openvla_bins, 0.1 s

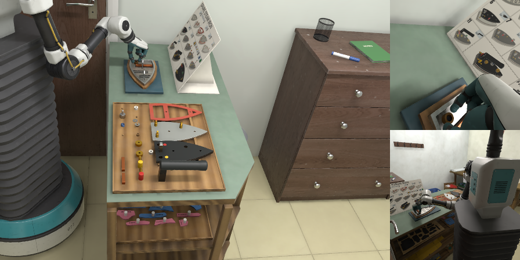R -271 -326 1886, -14 78 62, 78 -30 55, 10, tips 15 29 124, 16 63 125, 7 45 63, -10 43 56, -22 42 51. Base. Camera 979, 13 -78 -61

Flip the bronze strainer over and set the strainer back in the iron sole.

129 126 126 128 128 128 26 128 128 128 128 128 128 128 127 131 128 126 130 128 127 129 128 128 128
